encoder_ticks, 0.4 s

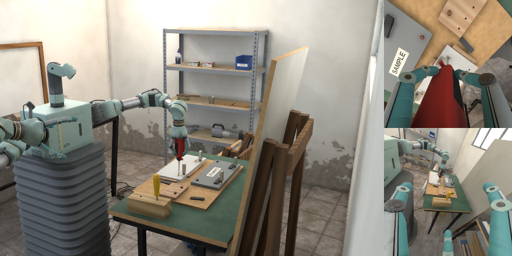R joints 49 63 7 105 -80 109 -140, 374 -300 462, 19 94 -29, 95 -25 -17, 142, tips 0 -82 147, 71 41 147, -71 41 147. L joints 107 70 -106 106 -119 107 -111, 438 415 170, 0 0 -100, -38 -93 0, 38, tips 0 22 145, 28 -13 145, -24 -15 146. Torso joints 403. Base. Camera 1343 -1160 859, -44 85 -29, 88 47 1
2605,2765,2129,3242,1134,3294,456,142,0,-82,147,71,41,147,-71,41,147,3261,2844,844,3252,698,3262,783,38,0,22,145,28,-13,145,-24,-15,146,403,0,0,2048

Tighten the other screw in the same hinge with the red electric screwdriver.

2605,2766,2130,3242,1134,3294,455,142,0,-82,147,71,41,147,-71,41,147,3277,2842,845,3250,698,3282,773,23,0,4,136,-9,-2,126,8,2,126,403,0,0,2048
